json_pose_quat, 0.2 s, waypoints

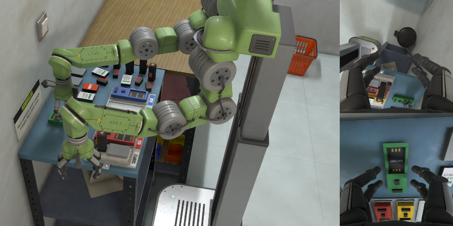R 617 36 58, 0 0 -100, -1 -100 0, 68, tips 18 -42 147, 18 42 147, -18 42 147, -18 -42 147. L 442 408 163, 0 0 -100, 96 27 0, 76, tips 18 46 146, 18 -46 147, -18 -46 147, -18 46 147. Base. Camera 127 1242 1226, 5 -74 -67, -99 -14 9
{"right": {"position": [0.617, 0.036, 0.058], "rotation": [0.002, -1.000, 0.005, 0.000], "gripper": 0.068, "thumb": [0.018, -0.042, 0.147], "index": [0.018, 0.042, 0.147], "middle": [-0.018, 0.042, 0.147], "ring": [-0.018, -0.042, 0.147]}, "left": {"position": [0.442, 0.408, 0.163], "rotation": [0.002, 0.603, 0.798, -0.001], "gripper": 0.076, "thumb": [0.018, 0.046, 0.146], "index": [0.018, -0.046, 0.147], "middle": [-0.018, -0.046, 0.147], "ring": [-0.018, 0.046, 0.147]}, "base": [0.000, 0.000, 0.000]}

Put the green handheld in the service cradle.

{"right": {"position": [0.616, 0.034, 0.058]}, "left": {"position": [0.441, 0.407, 0.164], "gripper": 0.077, "thumb": [0.018, 0.047, 0.146], "index": [0.018, -0.047, 0.146], "middle": [-0.018, -0.047, 0.146]}, "base": [0.000, 0.001, 0.000]}
